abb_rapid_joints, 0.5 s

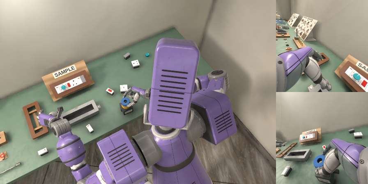R joints 73 53 -84 124 5 -35 123, 438 -5 96, 4 78 -62, 100 -5 0, 28, tips 16 15 125, 15 73 125, 6 45 63, -10 43 56. L joints 29 28 10 112 10 -65 83, 561 380 130, 67 -31 -67, -42 -91 1, 87, tips 15 5 125, 21 -98 126, 4 -98 126, -13 -99 122. Torso joints 440. Base. Camera -155 229 1210, 47 -24 -85, -49 -87 -2
T_ROB_R: MoveAbsJ [72.8,53.0,-84.1,124.3,4.8,-34.9,123.4], vmax, fine, tool0;
T_ROB_R: g_MoveTo 28.4;
T_ROB_R: Set_thumb [15.9,15.5,124.5];
T_ROB_R: Set_index [15.0,73.0,125.3];
T_ROB_R: Set_middle [6.4,44.8,63.0];
T_ROB_R: Set_ring [-10.1,43.4,55.8];
T_ROB_L: MoveAbsJ [29.4,27.9,10.5,111.9,9.8,-64.8,83.3], vmax, fine, tool0;
T_ROB_L: g_MoveTo 87.4;
T_ROB_L: Set_thumb [14.9,4.6,124.7];
T_ROB_L: Set_index [21.3,-97.5,125.6];
T_ROB_L: Set_middle [3.7,-98.1,125.8];
T_ROB_L: Set_ring [-12.8,-98.5,121.8];
Set_torso [440.4];
Set_base [0.0,0.0,0.0];

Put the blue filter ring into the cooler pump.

T_ROB_R: MoveAbsJ [71.0,52.9,-83.3,123.6,2.5,-33.8,124.1], vmax, fine, tool0;
T_ROB_R: g_MoveTo 12.9;
T_ROB_R: Set_thumb [16.9,27.5,123.3];
T_ROB_R: Set_index [16.4,60.8,123.2];
T_ROB_R: Set_middle [6.4,44.9,63.0];
T_ROB_R: Set_ring [-10.1,43.5,55.8];
T_ROB_L: g_MoveTo 87.2;
T_ROB_L: Set_thumb [14.9,4.5,124.7];
T_ROB_L: Set_middle [3.8,-98.0,126.0];
T_ROB_L: Set_ring [-12.8,-98.4,121.8];
Set_base [-0.1,0.2,0.0];
